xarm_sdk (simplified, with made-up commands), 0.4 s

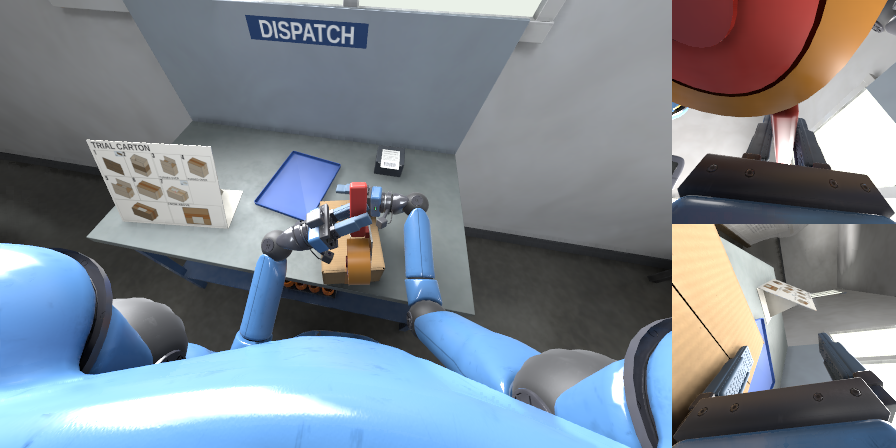R 547 36 172, 9 99 -13, 0 13 99, 92. L 375 -20 349, 22 -87 43, 97 16 -17, 30. Base. Camera 97 7 737, 53 6 -84, 11 -99 0
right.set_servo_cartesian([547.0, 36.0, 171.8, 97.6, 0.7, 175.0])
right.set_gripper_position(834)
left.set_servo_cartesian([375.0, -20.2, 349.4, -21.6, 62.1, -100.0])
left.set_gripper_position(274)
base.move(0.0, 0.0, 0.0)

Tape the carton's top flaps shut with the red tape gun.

right.set_servo_cartesian([548.0, 32.0, 174.9, 97.7, 0.0, 175.1])
right.set_gripper_position(846)
left.set_servo_cartesian([444.5, -8.5, 348.1, -29.8, 60.2, -106.4])
left.set_gripper_position(0)
base.move(0.1, 0.2, 0.0)
